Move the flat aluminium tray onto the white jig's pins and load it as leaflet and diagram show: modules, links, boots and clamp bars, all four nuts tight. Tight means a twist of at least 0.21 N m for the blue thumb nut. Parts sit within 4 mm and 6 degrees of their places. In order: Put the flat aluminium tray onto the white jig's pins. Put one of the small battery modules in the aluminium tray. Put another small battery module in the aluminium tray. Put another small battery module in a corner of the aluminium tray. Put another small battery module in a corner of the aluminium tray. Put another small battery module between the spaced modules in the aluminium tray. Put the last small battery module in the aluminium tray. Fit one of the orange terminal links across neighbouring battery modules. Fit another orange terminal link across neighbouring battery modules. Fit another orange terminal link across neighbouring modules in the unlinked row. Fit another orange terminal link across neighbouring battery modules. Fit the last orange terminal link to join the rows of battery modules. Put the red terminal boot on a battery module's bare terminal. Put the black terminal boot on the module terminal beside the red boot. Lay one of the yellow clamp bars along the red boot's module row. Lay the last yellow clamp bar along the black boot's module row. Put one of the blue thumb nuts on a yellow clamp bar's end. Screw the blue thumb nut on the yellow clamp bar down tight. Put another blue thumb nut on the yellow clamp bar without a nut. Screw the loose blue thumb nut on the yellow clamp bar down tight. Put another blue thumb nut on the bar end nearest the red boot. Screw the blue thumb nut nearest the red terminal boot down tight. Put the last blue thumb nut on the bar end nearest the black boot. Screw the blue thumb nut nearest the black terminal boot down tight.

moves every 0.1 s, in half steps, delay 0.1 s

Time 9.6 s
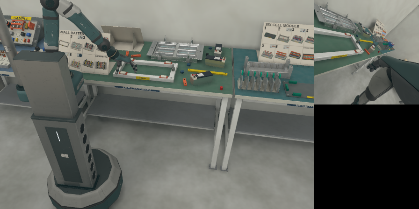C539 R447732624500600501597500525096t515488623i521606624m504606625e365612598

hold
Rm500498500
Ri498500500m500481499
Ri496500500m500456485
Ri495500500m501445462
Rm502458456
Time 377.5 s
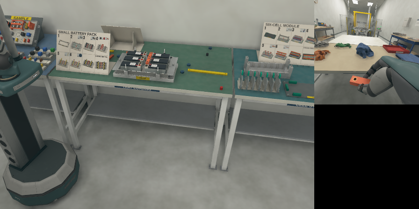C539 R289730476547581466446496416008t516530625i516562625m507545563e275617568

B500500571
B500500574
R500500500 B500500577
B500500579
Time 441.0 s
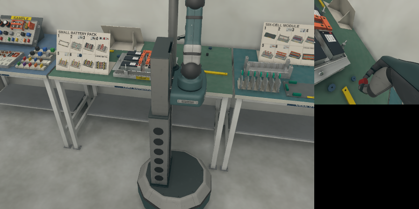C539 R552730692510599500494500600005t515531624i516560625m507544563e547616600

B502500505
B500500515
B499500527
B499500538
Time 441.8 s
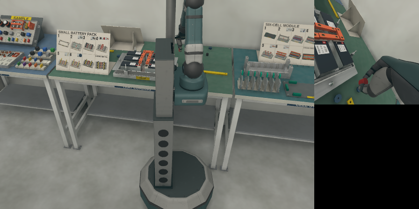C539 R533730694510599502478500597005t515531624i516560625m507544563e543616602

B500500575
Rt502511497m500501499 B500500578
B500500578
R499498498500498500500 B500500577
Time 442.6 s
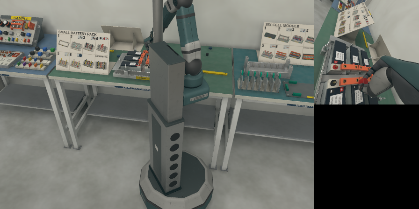C539 R478730682509599507435501576006t516532624i516560625m507545562e528616605

R500500500 B500500547
B500500537
R502500502 B500500526
B500500514
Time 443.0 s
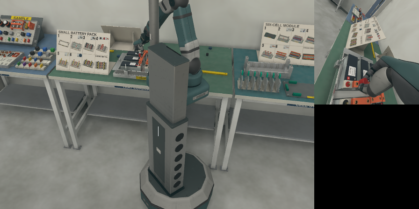C539 R464730674508599508426501567006t516532624i516560625m507545562e525616604

R502500500
R502500500500500500500
hold
hold
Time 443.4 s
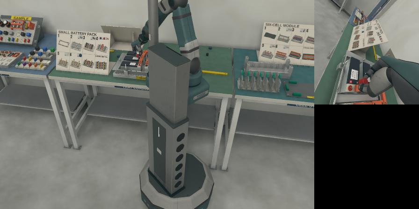C539 R463730673508599508425501566006t516532624i516560625m507545562e524616604

R502522500
R502544500
R502548500
R502538500
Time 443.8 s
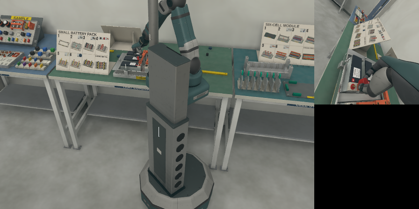C539 R463737673508599508425501566006t516532624i516560625m507545562e521618608

R502520498
hold
hold
hold
R502506500
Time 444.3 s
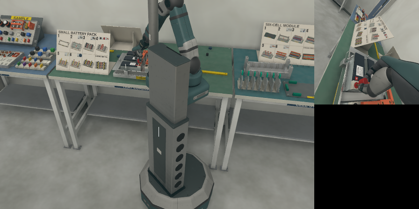C539 R464740673508599508425501566006t516532624i516560625m507545562e520619610

R504510500
R502512500500500500500
R500512500
R500512500
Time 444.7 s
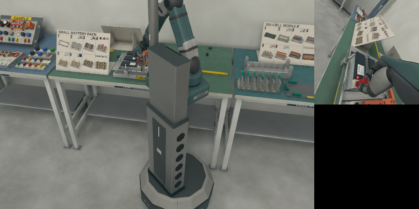C539 R464742673508599508425501566006t516532624i516560625m507545562e519619611

R500514500
R502516500
R502518500t501510498i502489497
R500512500
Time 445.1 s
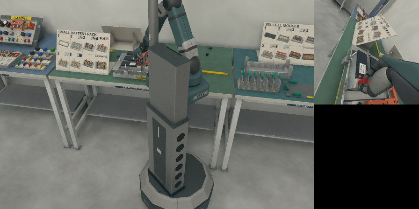C539 R464746673508599508425501566006t516532624i516560625m507545562e517621614

hold
R500502498
Rt500509497i501491497
Rt500506498i501493498
Rt500502499i500498499
Rt500499500i500501500
Rt500497500i500503500
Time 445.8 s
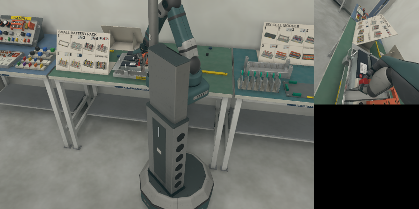C539 R464746673508599508425500566007t515531624i515561625m507545562e517621614

Rt500495500i500504500
hold
Rt501498500i500503500m500500502
Rt500500501i500502500m500498507
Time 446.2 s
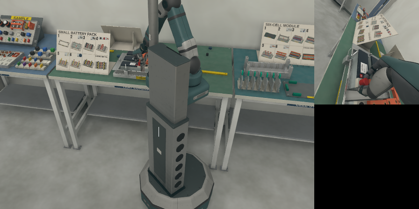C539 R464746673508599508425501566014t515526624i516565625m507545563e517621614

R502494502t500497500i500505500m500498508
R510472507500502500500m499499507
R521454513500506500500m499500505
R553466529500514500500m500500502
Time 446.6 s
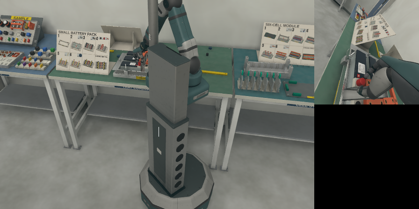C539 R465742674508599508426501567017t515524624i516569625m506543571e518620612

R582490546500520500500m500500502
R593504557500524498500m500500502
R597506559500526498500
R601504559502526498500
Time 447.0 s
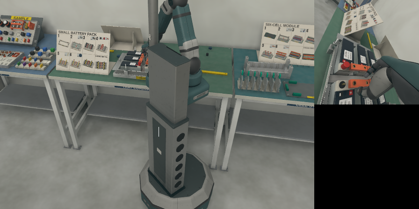C539 R482740684510599507437501578018t515523624i516570625m506543573e525618612

R601504559502524498500
R601506559502524498500
R603506559500524498500
R603504559500524498500
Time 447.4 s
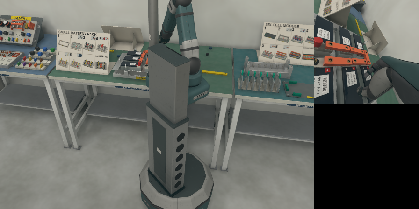C539 R505741698512599505454501589018t515523624i516570625m506543574e532619618

R603504559502524498500
R603504557502522498500
R603506557500522498500
R603504557500522498500
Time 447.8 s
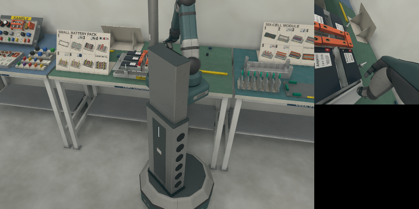C539 R525742710513599503471501596018t515523624i516570625m506543574e538622625

R603504557502520498500
R603506557502520498500
R603504557502518498500
R601504557500518498500
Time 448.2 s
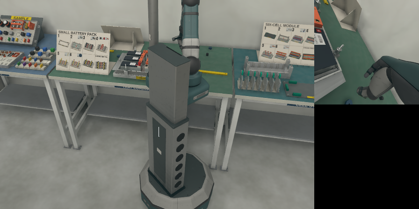C539 R546743722514599501485501599018t515523624i516570625m506543574e545627632

R601504555500516498500
R601506555502516498500
R601506555502514498500
R601504555500514498500
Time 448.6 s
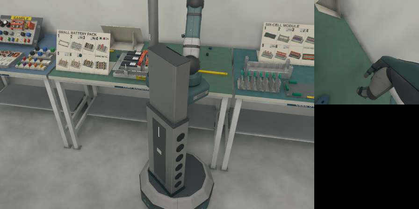C539 R567744735515599499497501600018t515523624i516570625m506543574e553634640

R599504555500514498500
R599504555502512498500
R595510553502510498500
R576538542502508498500
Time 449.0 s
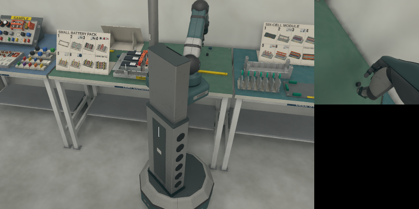C539 R586744745516599498506501600018t515523624i516570625m506543574e559641646

R553566529502506498500
R527570513
R508556504
R500532500
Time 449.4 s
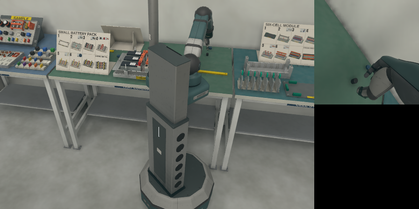C539 R595758751516599497509501600018t515523624i516570625m506543574e565655654

hold
hold
R500500498
R500504500
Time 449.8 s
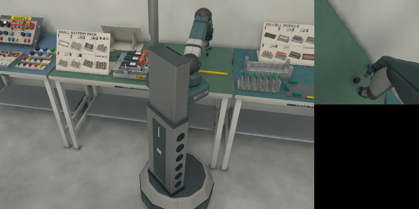C539 R595760751517599498509501600018t515523624i516570625m506543574e566656654

R505518512
R509532524
R509542526
R507544520
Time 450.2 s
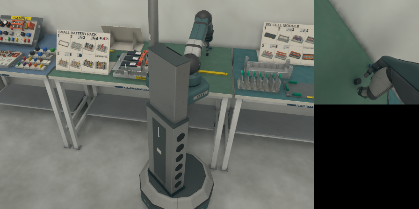C539 R596765754516599498509501600018t515523624i516570625m506543574e566660656

R505540510
R502534502
R500518500
R500506500
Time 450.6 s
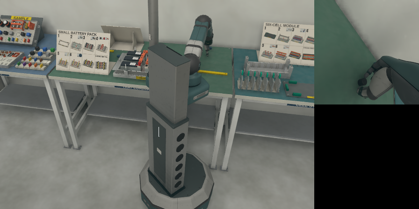C539 R597773756517599498509501600018t515523624i516570625m506543574e567668660

R500500500
Rt500505500i500495500
Rt500501500i500499500
Rt500505499i500495499m500501499
Rt500503500i500496500m500501500
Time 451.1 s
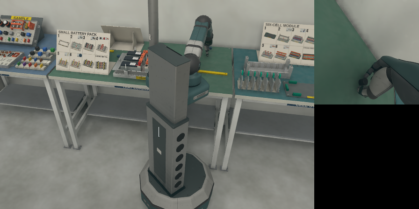C539 R597773756517599498509501600014t515526624i516568625m506543574e567669660

hold
Rt500502501m500500501
Rt500503500i500496500
Rt500504500
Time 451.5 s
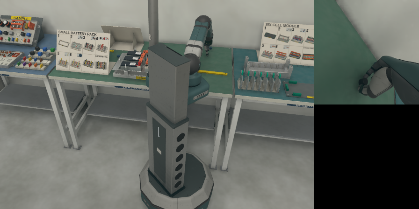C539 R597773756517599498509500600010t516529624i516564625m506544574e567669660

Rt500501500i500499500
Rt500505499i500495499m500500499
Rt500509497i501491497m500500497
Rt500507498i501492498
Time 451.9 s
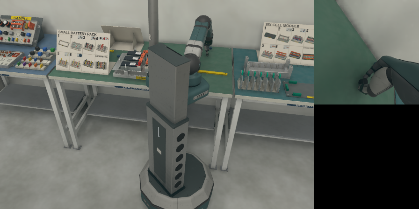C539 R597773756517599498509500600006t516531624i516562625m506544574e567669660

Rt500508498i501492498m500500497
Rm500500497
Rt501508498m500500497
Ri501492497m500500497
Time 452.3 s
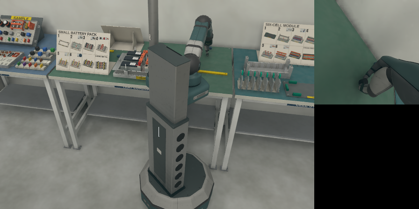C539 R597773756517599498509500600005t515532624i515561625m506544570e567669660

Rm500500497
Rm500500497
Rt501509498m500500497
R500484500t501510498i501491498m500500497
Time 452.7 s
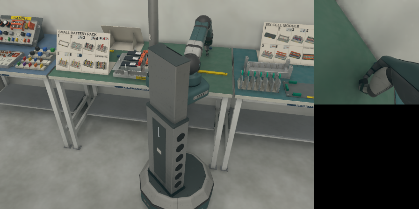C539 R597773756517599498509500600005t515532624i516560625m507544566e567669660

R500454500
R500426498t501510497i502490497m500501498
R500406498t501509498i502490497
R488404491t501507498i502492497
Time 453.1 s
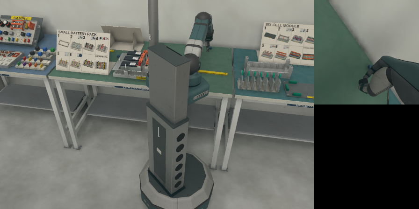C539 R597761756517599498509500600005t515532624i516561625m507545563e567663658

R469412478500496500500i501493498
R446436461498494500500t501507498i500494498
R427464448498492500500i500493498
R419486442498490500500
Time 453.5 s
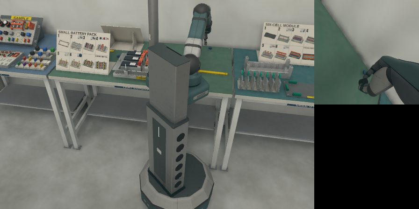C539 R588745750517599499506500600006t515532624i516561625m507545563e562648650

R415496442498488500500t501508498i501492498
R411498439498488500500
R411498439500488500500
R411496439500486500500
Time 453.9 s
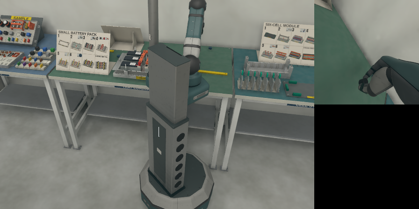C539 R568743735517599501495500600006t515532624i515561625m507545563e553634640

R411496439498486500500
R411498439498484502500t501506498i501493498
R411498439498484502500
R411498439498484500500i501494498
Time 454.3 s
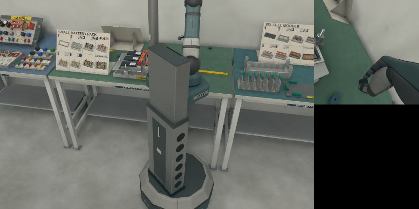C539 R552743724517599503485500599006t516532624i515561625m507545563e547628634

R411496439498482500500i501493498
R409496441498482500500t500508498i501492497
R409498439498480502500t501510498i502490497
R409498439500480500500t501511497
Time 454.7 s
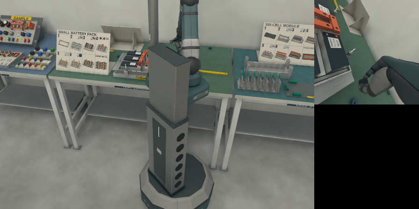C539 R531742709516599505470501595006t515532624i516560625m507545563e539621624

R409496439500478500500i502490497
R409496439500478500500
R407496439498476502500
R407496437498476502500t501509498i501490497
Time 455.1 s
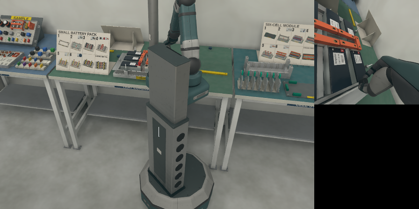C539 R512741696515599507454500589005t516533624i516561625m507545563e534618616

R407496437498476502500
R407498437500474502500
R407498437500472500500
R407496439498474500500t501508497i501492497
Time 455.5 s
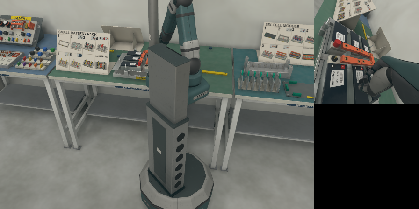C539 R494740682514598510438500578005t516532624i516561625m507545563e530616610

R411496441498474502500i501492498
R423498448500478502500t501507498i501493498
R440498459500484502500t501509497i501491497
R459498472498490502500t501510497i502489496
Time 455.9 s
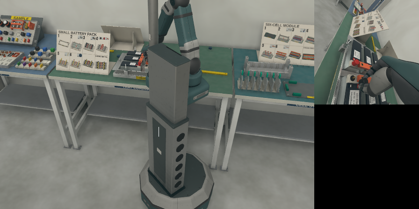C539 R479740672512599512426500567005t516532624i516561625m507545563e526616606

hold
R492500496500498500500t501511497
hold
hold
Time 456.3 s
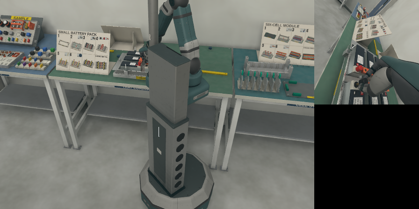C539 R476740671511599512424501565005t516532624i516560625m507545563e526616606

R500506500
R502512502
R502514502
R500512500
